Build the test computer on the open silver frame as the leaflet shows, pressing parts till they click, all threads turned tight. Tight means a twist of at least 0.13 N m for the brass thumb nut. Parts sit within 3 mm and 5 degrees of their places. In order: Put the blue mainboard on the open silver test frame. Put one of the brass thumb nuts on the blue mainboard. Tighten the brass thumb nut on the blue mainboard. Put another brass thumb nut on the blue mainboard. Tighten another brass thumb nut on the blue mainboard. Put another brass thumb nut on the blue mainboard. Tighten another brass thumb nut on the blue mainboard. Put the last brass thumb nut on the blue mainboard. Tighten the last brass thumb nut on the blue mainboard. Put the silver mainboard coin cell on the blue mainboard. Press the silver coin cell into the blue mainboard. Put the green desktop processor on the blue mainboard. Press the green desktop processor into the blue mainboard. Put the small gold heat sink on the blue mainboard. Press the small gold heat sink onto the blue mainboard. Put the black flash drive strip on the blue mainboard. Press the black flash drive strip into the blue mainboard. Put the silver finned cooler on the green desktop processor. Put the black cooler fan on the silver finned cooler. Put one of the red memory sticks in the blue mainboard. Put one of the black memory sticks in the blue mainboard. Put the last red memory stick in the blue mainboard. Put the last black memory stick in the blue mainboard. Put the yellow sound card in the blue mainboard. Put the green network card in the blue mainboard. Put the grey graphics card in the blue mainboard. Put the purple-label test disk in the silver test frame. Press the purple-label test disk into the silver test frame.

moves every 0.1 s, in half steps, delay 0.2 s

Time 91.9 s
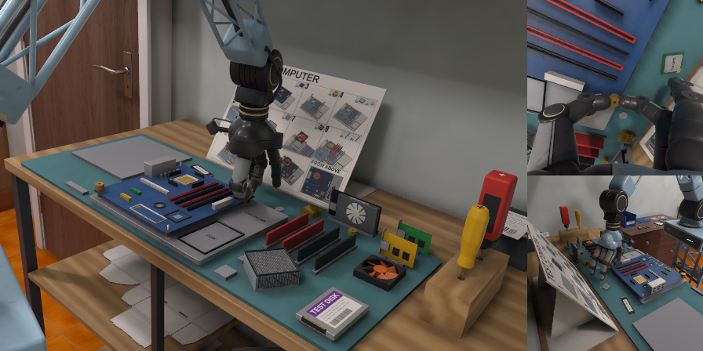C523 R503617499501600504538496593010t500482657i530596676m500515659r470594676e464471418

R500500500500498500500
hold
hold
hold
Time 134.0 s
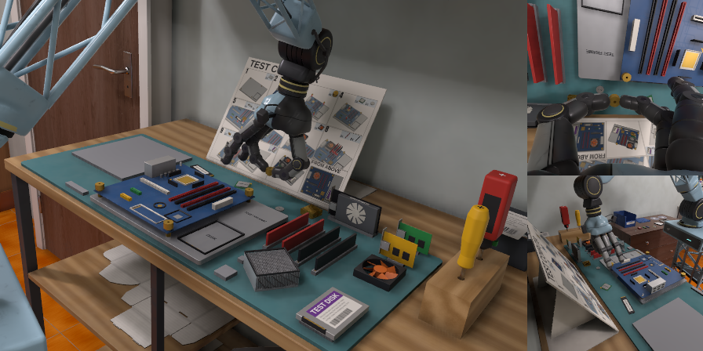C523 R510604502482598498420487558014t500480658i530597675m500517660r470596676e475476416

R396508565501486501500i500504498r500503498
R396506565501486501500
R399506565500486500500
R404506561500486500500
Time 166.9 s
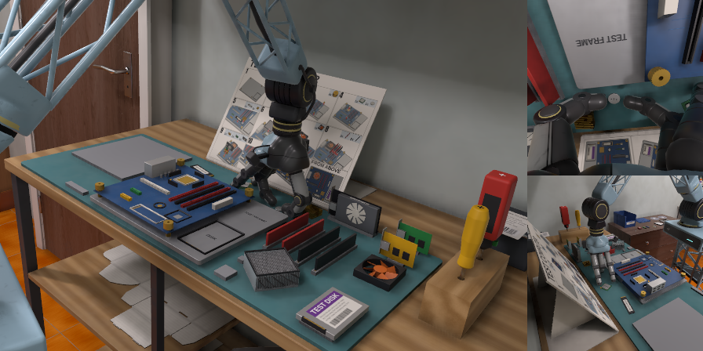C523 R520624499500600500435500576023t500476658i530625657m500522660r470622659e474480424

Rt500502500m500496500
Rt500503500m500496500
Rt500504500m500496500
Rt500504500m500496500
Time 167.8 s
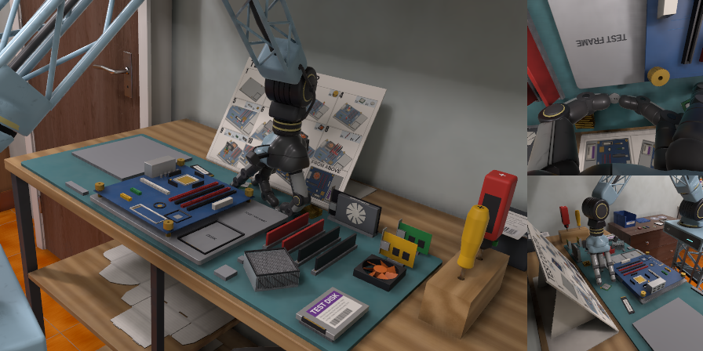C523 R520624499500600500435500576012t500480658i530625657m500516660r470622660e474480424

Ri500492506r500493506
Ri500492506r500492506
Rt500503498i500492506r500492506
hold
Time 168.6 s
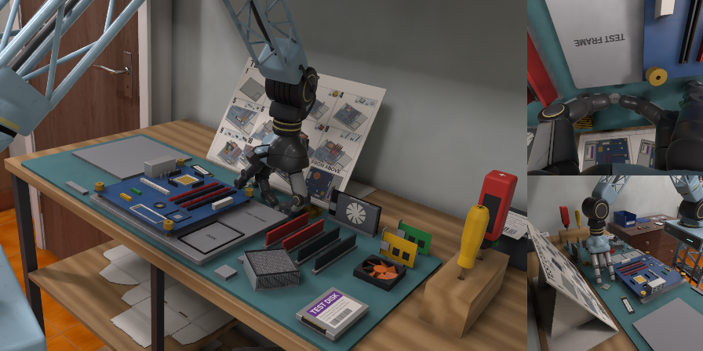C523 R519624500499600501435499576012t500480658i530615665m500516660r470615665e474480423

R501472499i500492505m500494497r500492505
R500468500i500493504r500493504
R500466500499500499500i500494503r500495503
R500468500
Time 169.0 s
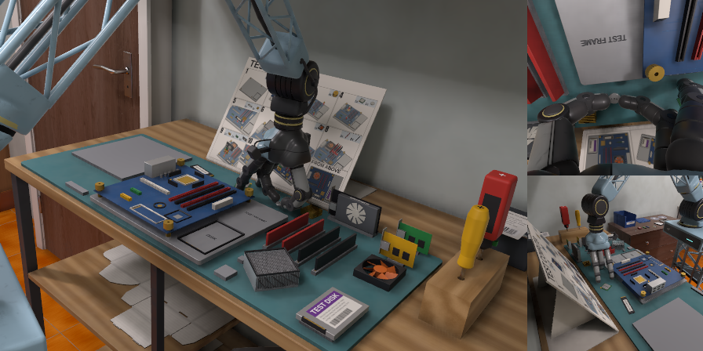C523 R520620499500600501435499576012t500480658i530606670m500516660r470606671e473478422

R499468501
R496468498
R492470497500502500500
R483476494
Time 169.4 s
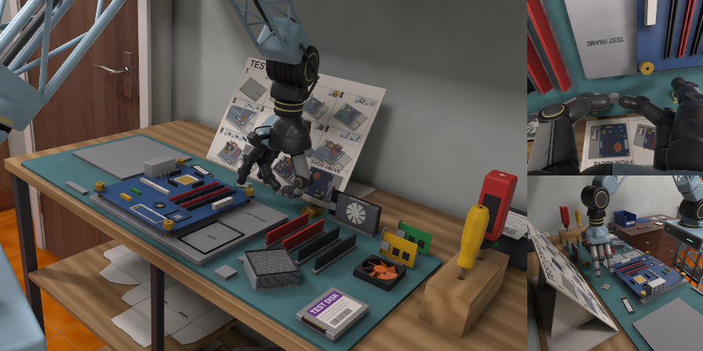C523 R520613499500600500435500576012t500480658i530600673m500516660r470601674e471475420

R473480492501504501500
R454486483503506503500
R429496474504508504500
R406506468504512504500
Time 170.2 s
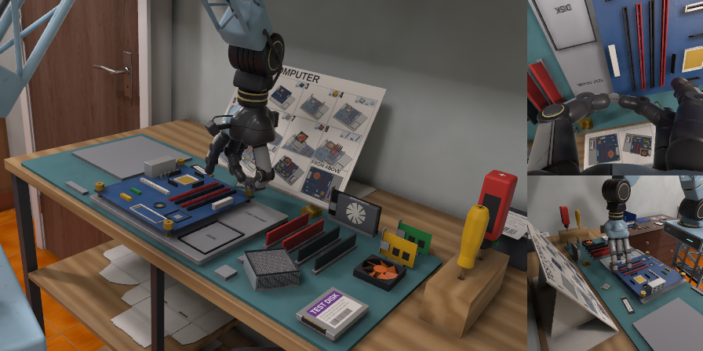C523 R497608492498600504444495582012t500480658i530600673m500515660r470601674e458464411

R393514463506514506500
R406512468506512506500
R423508474504508504500
R445506480503506503500
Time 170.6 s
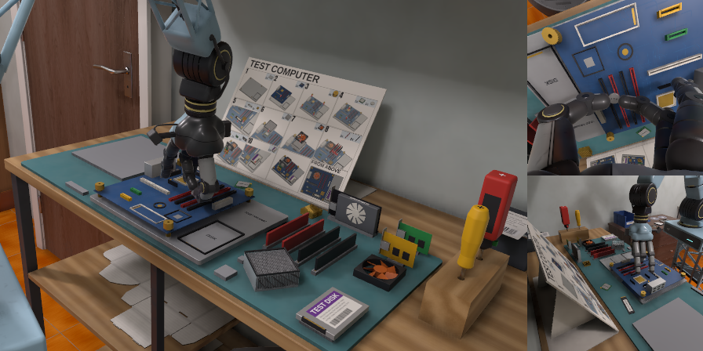C523 R473612484496599510453490588012t500480658i530600673m500515660r470601674e446457404

R464506488
R480502494500502503500
R493500498
hold
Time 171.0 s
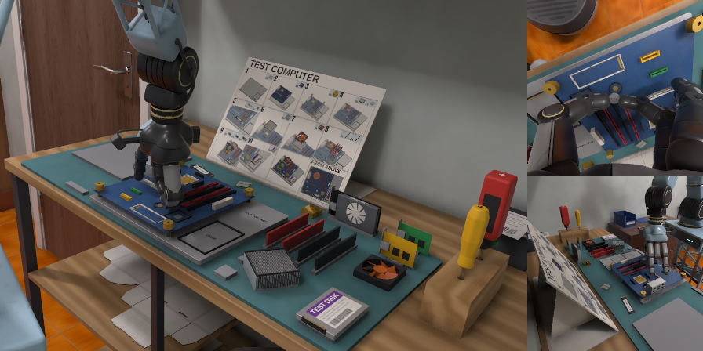C523 R460613480495599513458487590012t500480658i530600673m500515660r470601674e441455401

hold
hold
R497506500
R493510501
R494512500
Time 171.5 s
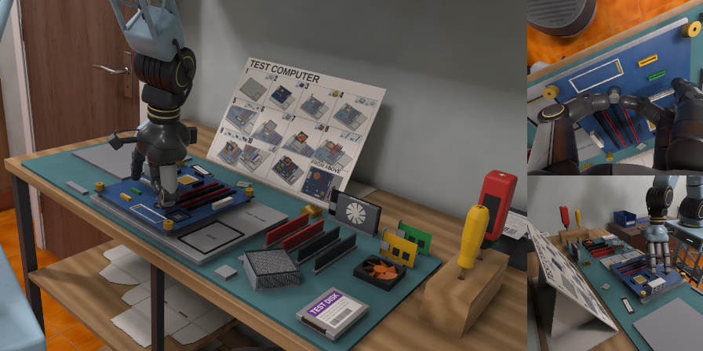C523 R459613479494599512458486590012t500480658i530600673m500515660r470601674e441455401

R499512499501500499500
hold
R500502500
hold
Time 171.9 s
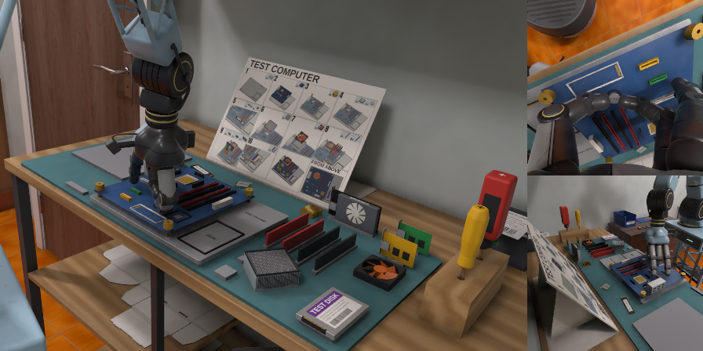C523 R458616480495599513458486590012t500480658i530600673m500515660r470601674e441455403

hold
Rt500503499m500496498r500499500
Rt500501499m500499499
Rt500499500m500501500r500501500
Rr500501500
Rt500498500m500501500
Rt500497500i500509495m500504500r500508495
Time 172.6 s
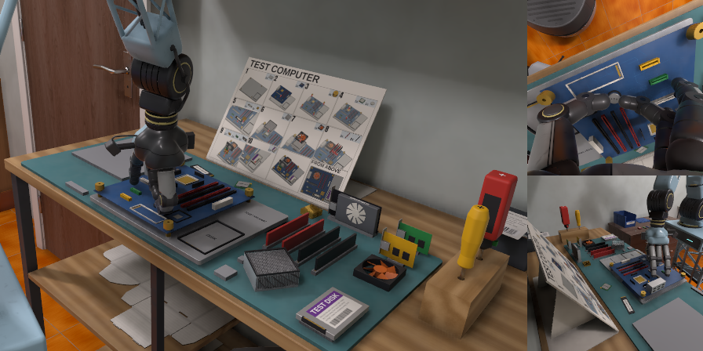C523 R458616480495599513458486590013t500480658i530600673m500516660r470601674e441456403

Rt500499500i500516490r500514491
Ri500519488r500515490
Ri500515490m500501500r500514489
Ri500509493r500511492
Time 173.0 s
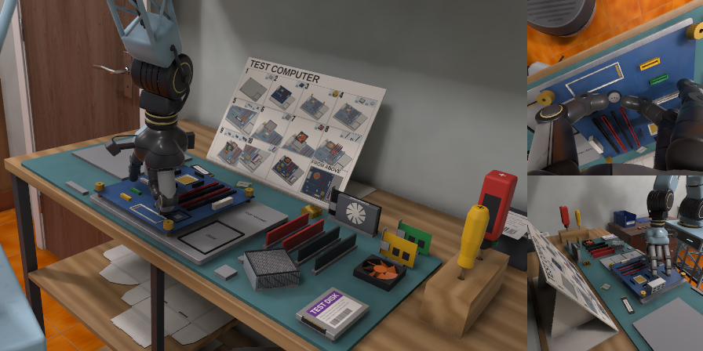C523 R458616480495599513458486590018t500478658i530611667m500519660r470611668e441456403

R500498500i500505496r500508494
hold
Ri500502498
hold
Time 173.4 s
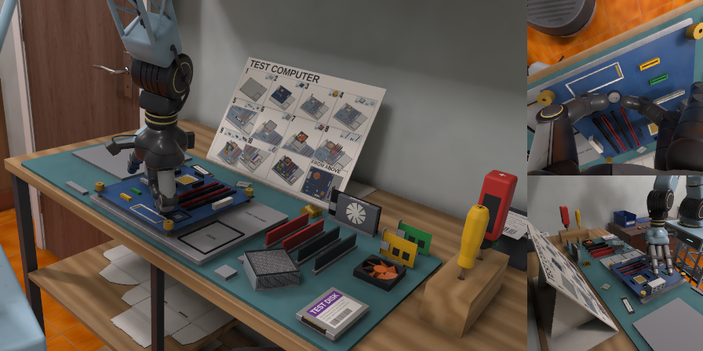C523 R458616480495599513458486590018t500478658i530624658m500520660r470624658e441455403

hold
R500498503497500500500i500503497
R500498506496500498500
R498500507496500498500
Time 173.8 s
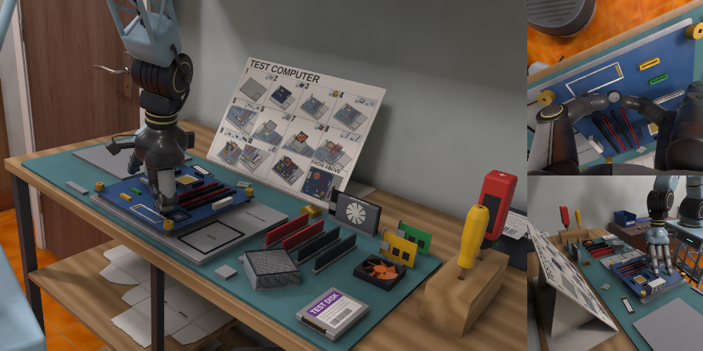C523 R458616480495599513458486590018t500478658i530621660m500520660r470624657e441455403

R498500504496500498500
R500500503
Ri500504496r500500499
hold
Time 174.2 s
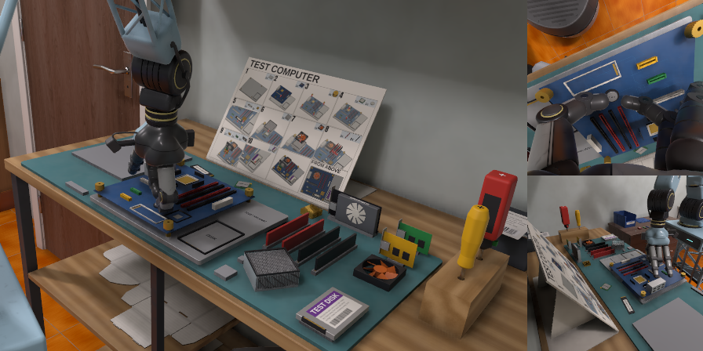C523 R458615481496599510458490590018t500478658i530622660m500520660r470624657e441456405

Rt500502500i500503497m500498500r500501499
Rt500505500m500495500
Rm500495500
Rt500504500m500495500
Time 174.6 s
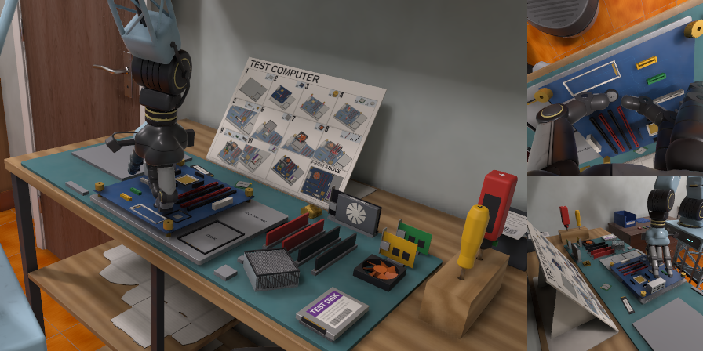C523 R458615481496599510458490590017t500479658i530622660m500519660r470625656e441456405

Rt500504500
Rt500501499i500503498m500497499r500498502
Rt500502498i500499501m500495497r500493506
Rt500502498i500495504r500493506
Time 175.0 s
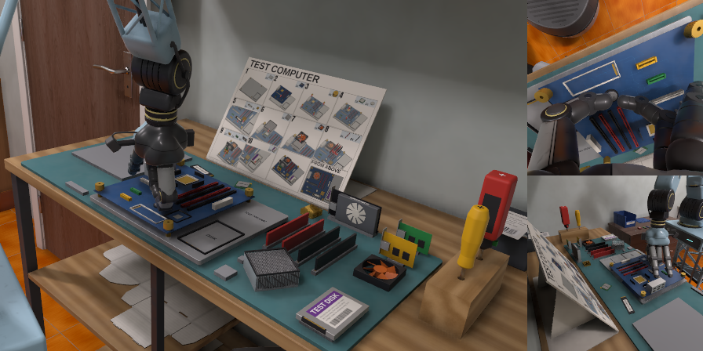C523 R458615481496599510458490590007t500484658i530621660m500514660r470625657e441456405

Ri500492506r500492506
R500506500t500500501i500504496m500502502r500505496
R500510500t500500501
R500512500
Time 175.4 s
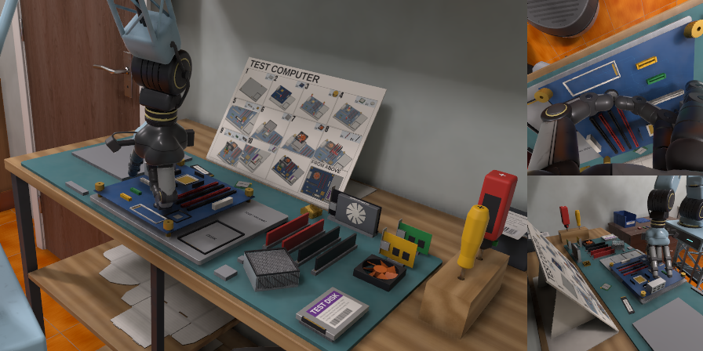C523 R458616481496599510458490590001t500485656i530616664m500509657r470617663e441456405

R500514500t500500502
R500516500m500502502
R499516501t500499503m500502502
R499516501t500499502i500500501m500500501r500499500
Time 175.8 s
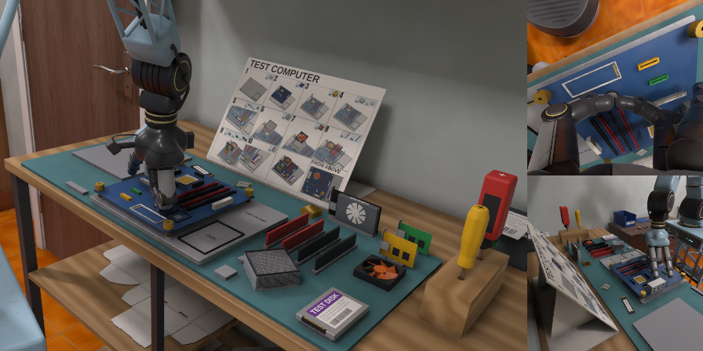C523 R458617481496599509458490590002t500486656i530624657m500511659r470625657e441456406

Rt500500501i500495505m500497499r500496504
Ri500493506r500493506
Ri500491508r500492506
Ri500492506r500492506
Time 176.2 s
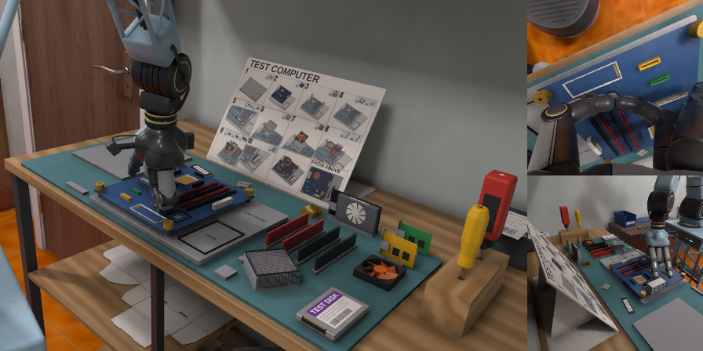C523 R458617480496599509458490590001t500486655i530623659m500511658r470623659e441457406

Ri500492506r500492506
R497510503r500493505
R497500503t500498503i500500499m500501501r500499501
R498484504t500496503i500508493m500505502r500508494
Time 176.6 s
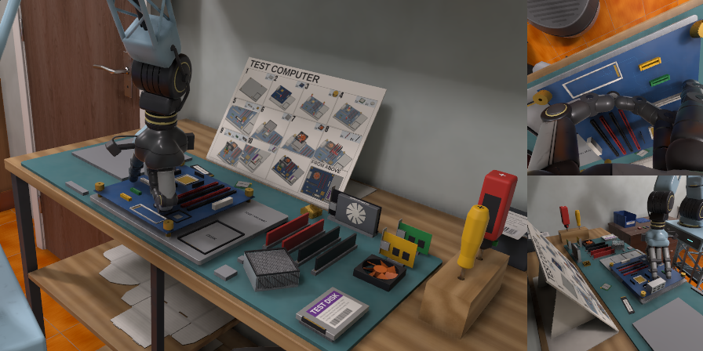C523 R458617480496599509458490590000t500487654i530612667m500510657r470613666e441457406

R500464503500502500500t500494503i500512491m500508502r500513489
R503450503500506500500t500498502i500511491m500504502r500512490
R508458509500516500500t500496501i500507495m500505501r500507494
R517474517499528501500t500493501m500507501
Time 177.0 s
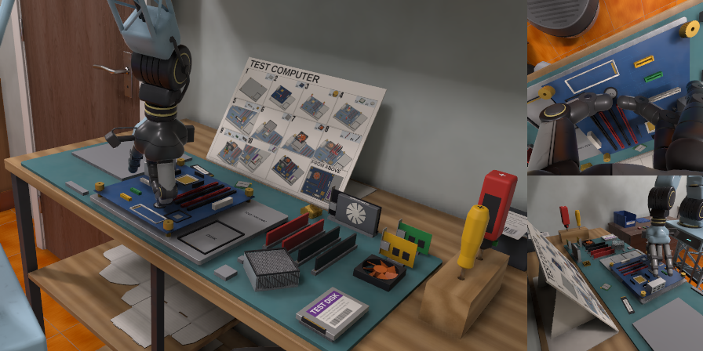C523 R458612481496599509459490591009t500483657i530621660m500515659r470620661e440455404

R525490529499544501500t500490501i500503497m500510500
R532500536500556500500t500488500m500511500
R533506540499562499500t500487502m500512500
R534506542497566500500t500489500m500510500
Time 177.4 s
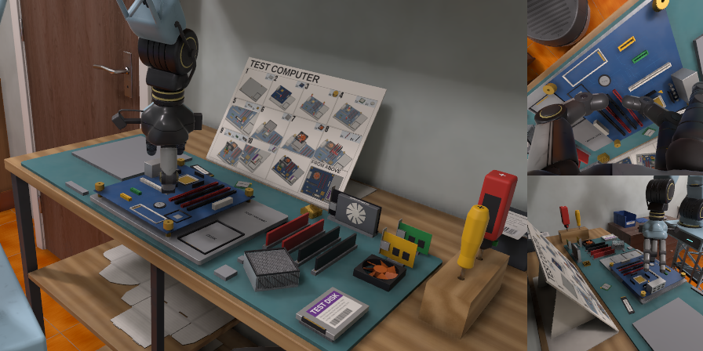C523 R462607486498600510484490598024t500476658i530624657m500523660r470625657e437454402

R536506541497566500500t500493500
R537506542500566500500
R536506543500566500500
R534506542500566500500
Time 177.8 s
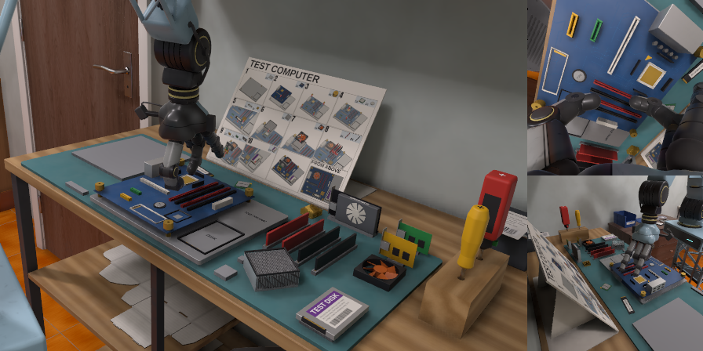C523 R470608495502600507533492594046t500465658i530625657m500534660r470625657e437458412

R534508542499564499500e486524552
R537506542499564499500e486526555
R536506543500566500500e490528551
R537506542501566501500e494530549
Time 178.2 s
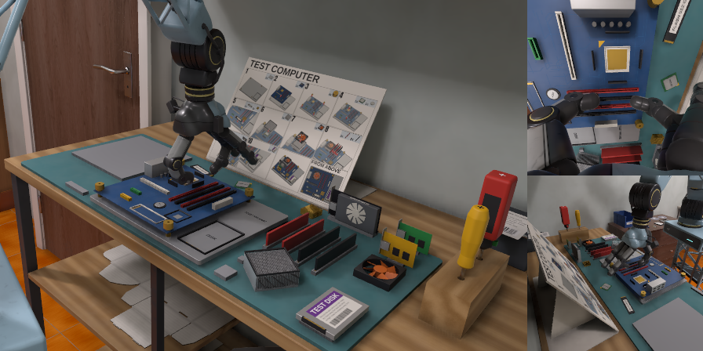C523 R477610504505600504574494567047t500464658i530625657m500534660r470625657e436463422

R536506541499564501500
R537506542499564501500
R537508542500566500500
R537506542503566500500
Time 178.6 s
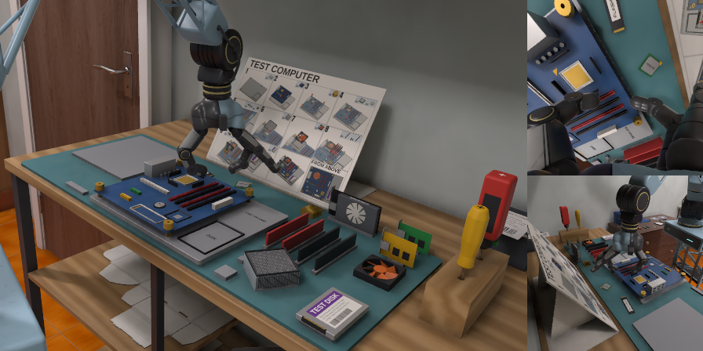C523 R485611513505600500597495523047t500464658i530625657m500534660r470625657e434469434

R534506539501564501500
R534506539501560501500
R530508535500552500500
R523508527500544500500
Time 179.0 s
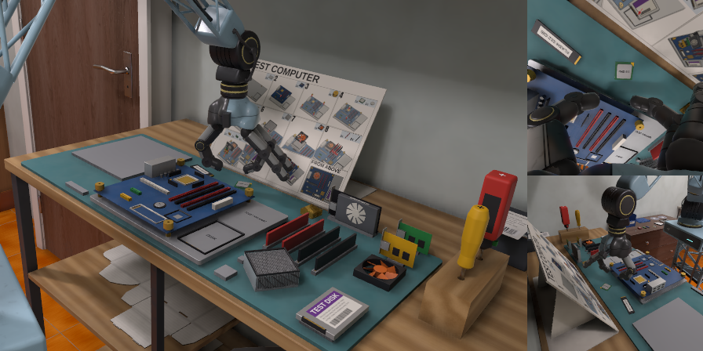C523 R493612522504600498597496474047t500464658i530625657m500534660r470625657e434477444

R519518520501532499500
R514528515503522500500
R507528507501512501500
R501522501
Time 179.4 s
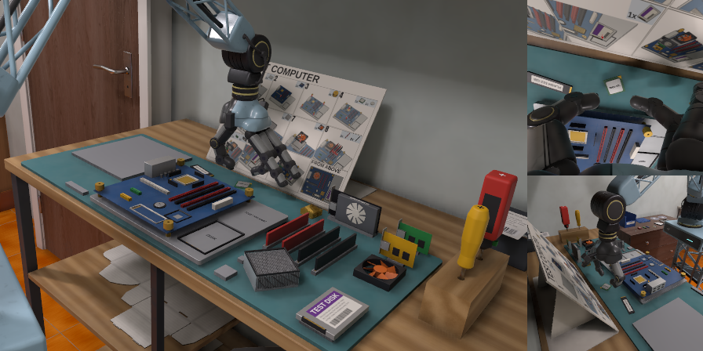C523 R498615527503600498585496447047t500464658i530625657m500534660r470625657e435484451

R500510500
hold
hold
R500510497500500497500
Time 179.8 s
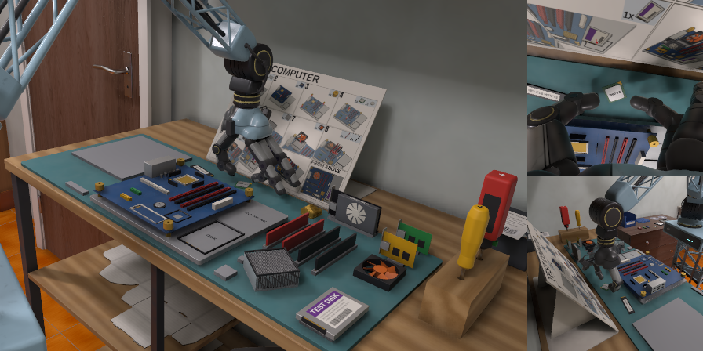C523 R499619528502600498583497444047t500464658i530625657m500534660r470625657e436487454

R502522496
R500524497
R501520499
hold
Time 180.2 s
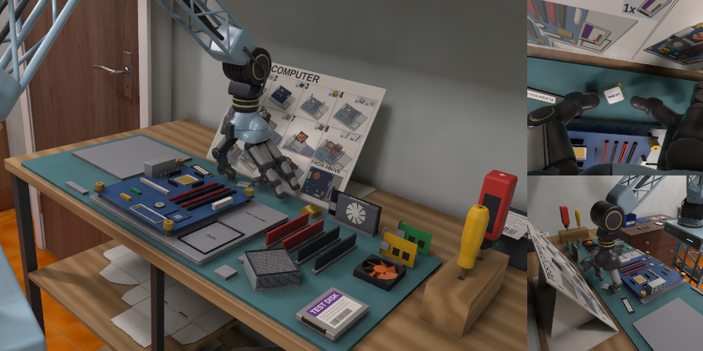C523 R499622527503600498583496444047t500464658i530625657m500534660r470625657e436488455

R500504500
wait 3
R501502499
Rt500500501m500498500
Rt500504501m500495500
hold
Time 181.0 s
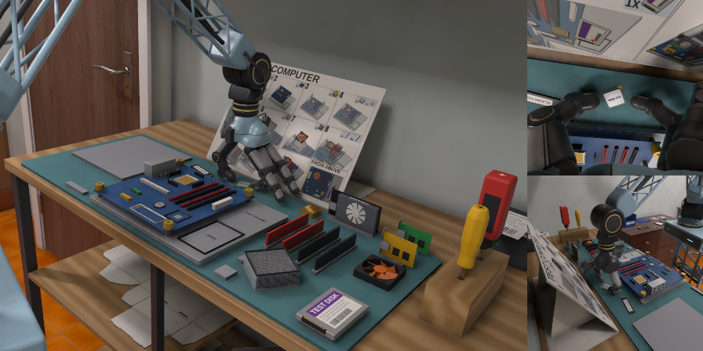C523 R499624528503600498583496444047t500464657i530625657m500534660r470625657e436489455

Rm500495500
R503502497t500505500m500495500
Rt500506500m500495500
Rm500495500
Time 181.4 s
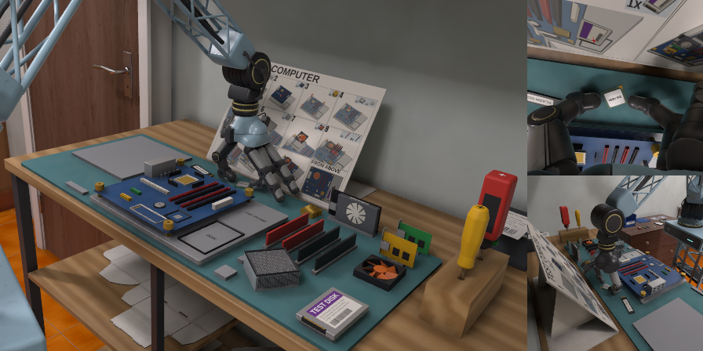C523 R498624528503600498583496444040t500466658i530625657m500529660r470625657e436489455

Rm500495500
Rt500501500m500499500
R501500499i500498502m500498499r500498502
R501502499t500502499i500493506m500496498r500493506
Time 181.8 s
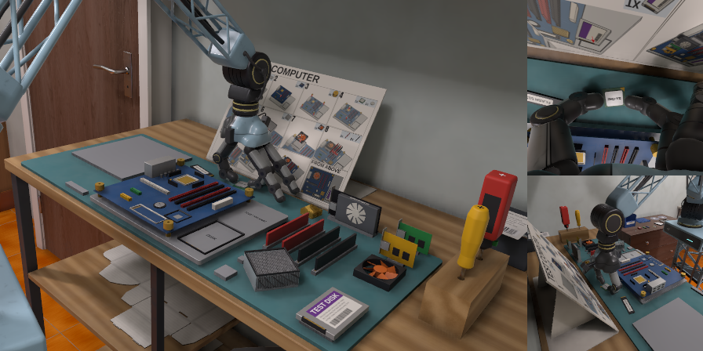C523 R499624528503600498583496444031t500470658i530625657m500524660r470625657e436489455

Rt500503499m500494498r500493506
Ri500492506r500492506
Rt500504499i500492506r500492506
Ri500492506r500492506
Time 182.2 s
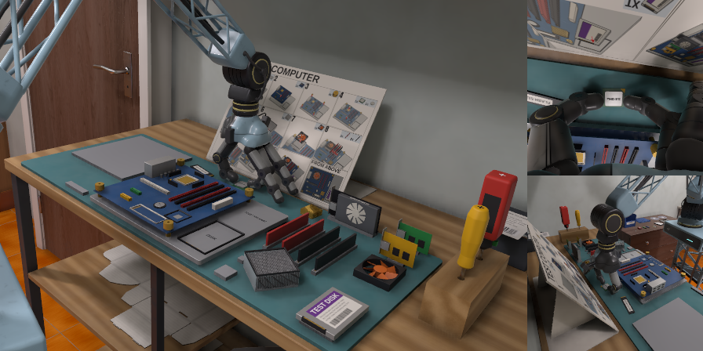C523 R499624528503600498583496444029t500470658i530620661m500523660r470620661e436489455

Ri500492505r500492505
Ri500492505r500492505
R500498500i500492505r500492505
R497490500i500492505r500492505
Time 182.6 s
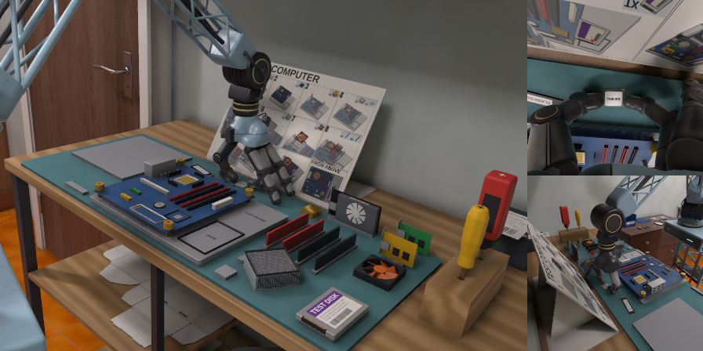C523 R499624527504600498583496444029t500470658i530612667m500523660r470613667e436489455

R496482501i500492505r500492505
R497474500i500494504r500493504
R500470500
R501468499
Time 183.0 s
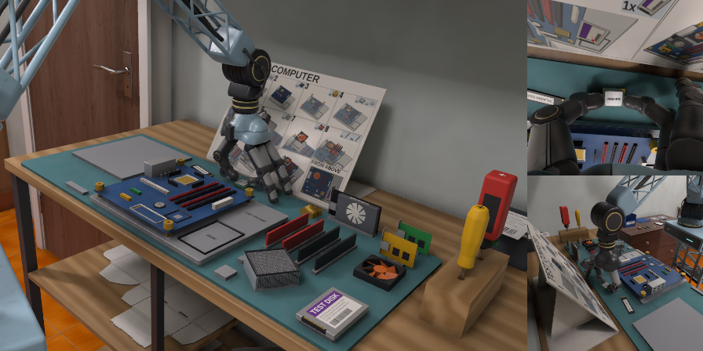C523 R499622527504600498583495444029t500471658i530604672m500523660r470605671e435488455

R500466500
R500466500i500501499r500499500
R500468500
R500470500
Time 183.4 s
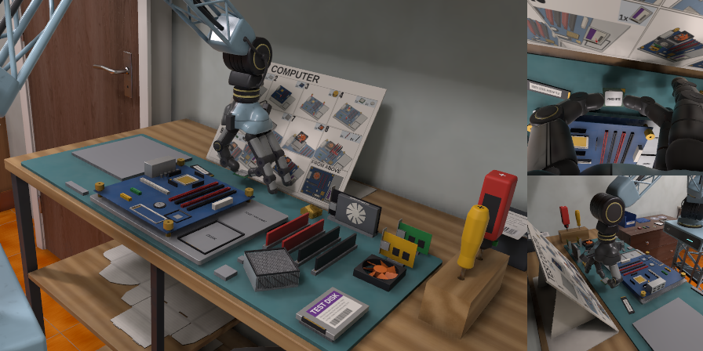C523 R499615527504600498583496444029t500471658i530601674m500523660r470601673e434485452

R500468500500498500500i500499500
R499468499500494500500
R497470497500488500500
R493474496499480499500
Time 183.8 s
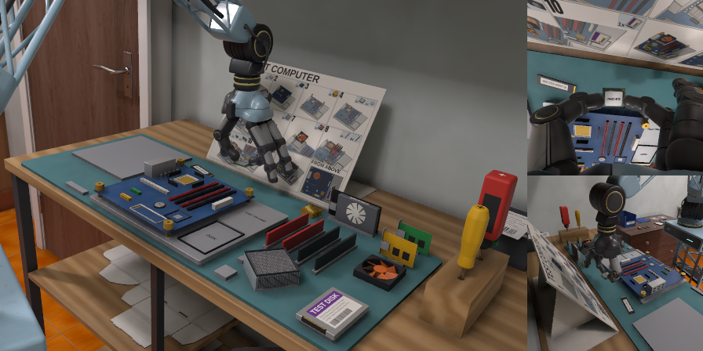C523 R499608527504600498583496444029t500471658i530602673m500523660r470600674e434482450

R487480495499472499500
R482490492499456499500
R479500490499444499500
R475502488499436499500
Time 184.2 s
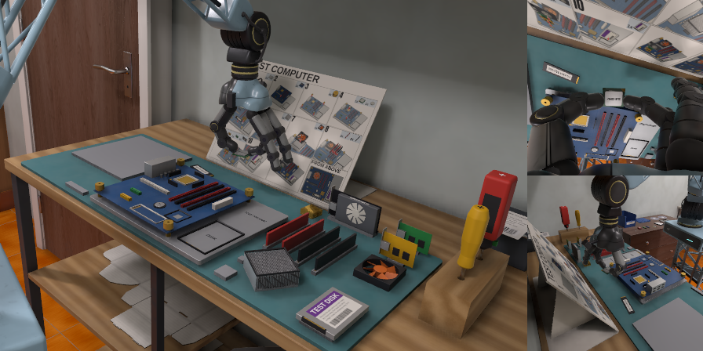C523 R497603527505600498590495457029t500471658i530601673m500523660r470600674e433479446

R475502488499434496500
R473504487499434496500
R473504487500434497500
R475504488500432497500
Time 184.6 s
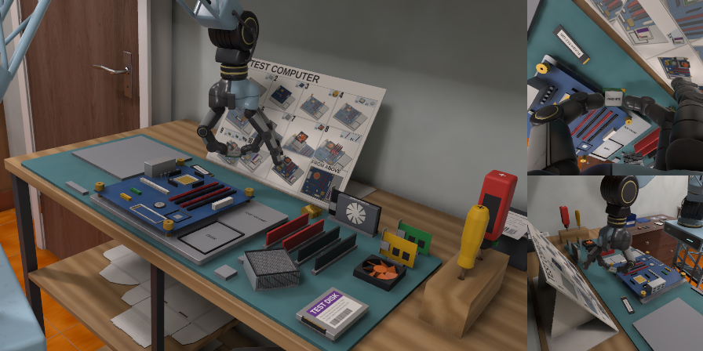C523 R492603525507600500600493502029t500471658i530601673m500523660r470600673e434475441

R475502488502432496500
R473504487503434497500
R475502485501434499500
R475504485501432499500
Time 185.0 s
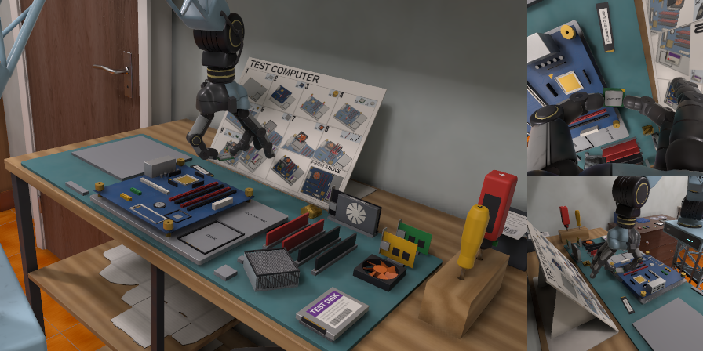C523 R486604522509600504586490551029t500471658i530601673m500523660r470600673e435470435

R473504489501432499500
R475504488503434497500
R476504487503434500500
R476502487503432500500
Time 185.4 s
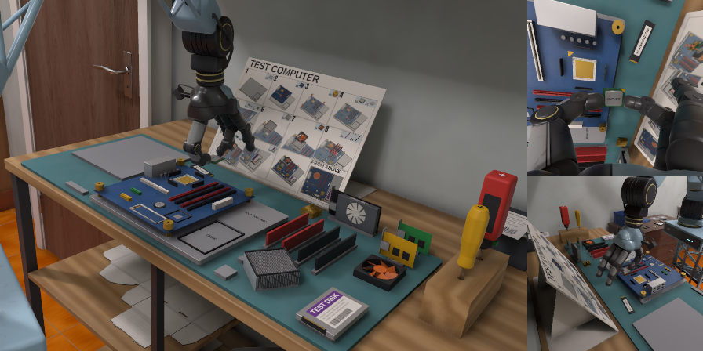C523 R481605519507599510549488586029t500471658i530601673m500523660r470600673e439467428

R476504487503432500500
R475504488503434500500
R476504487504434502500
R478504488504434502500
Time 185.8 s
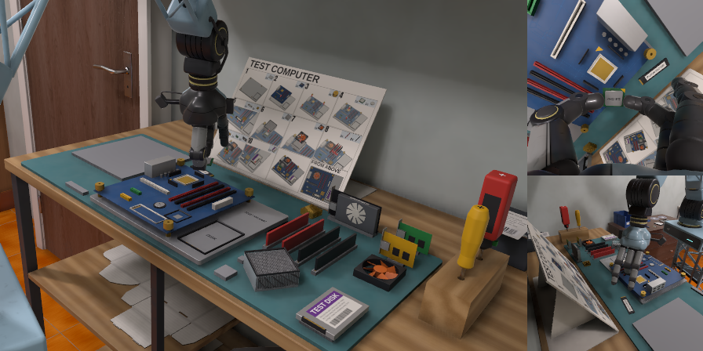C523 R475606517502599514501486599029t500471658i530601673m500523660r470600673e445465422

R478504488503434503500
R478502491501440501500
R482504492501450501500
R486506494501462501500
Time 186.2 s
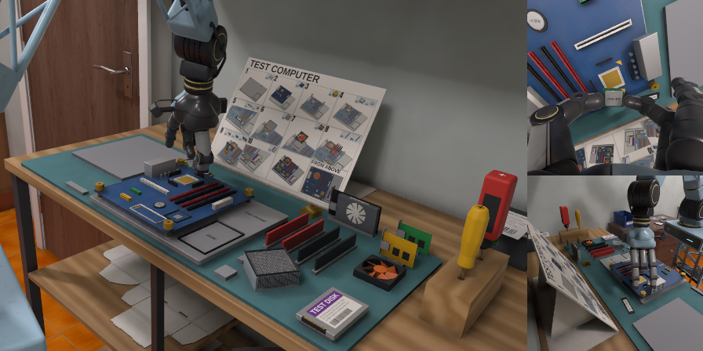C523 R470607514494599516453483587029t500471658i530601673m500523660r470600673e452465417

R490510495501472501500
R494514497501484501500
R497516497500494503500
hold
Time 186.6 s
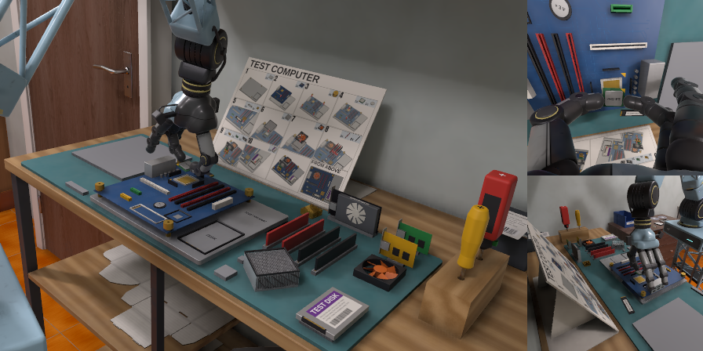C523 R466608513489598514429482568029t500471658i530601673m500523660r470600673e457466416

R500504500500498500500
hold
hold
R501504501500498500500
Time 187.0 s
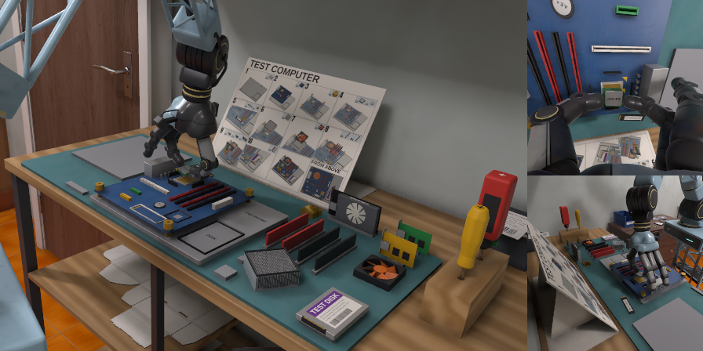C523 R466610513487598513427482565029t500471658i530601673m500523660r470600673e459467416

R501508501
R501514501500498500500
R501518501500498500500
R500516500
